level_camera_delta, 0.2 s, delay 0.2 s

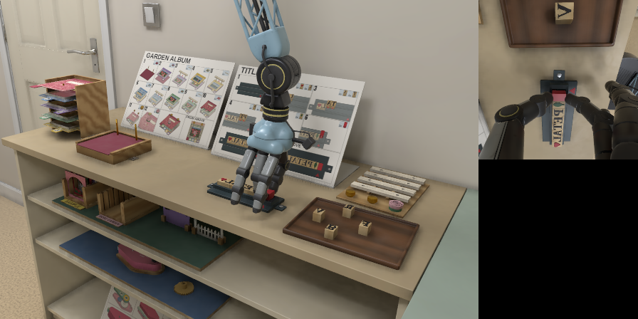R 80 458 975, -4 100 -1, -59 -3 -81, 20, tips 0 -21 175, 30 94 176, 0 22 177, -30 95 176. Camera 1302, 1 37 93, 100 -2 0

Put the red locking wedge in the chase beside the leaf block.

R500505500500500500485t500514495i500500500m500479492r500500500
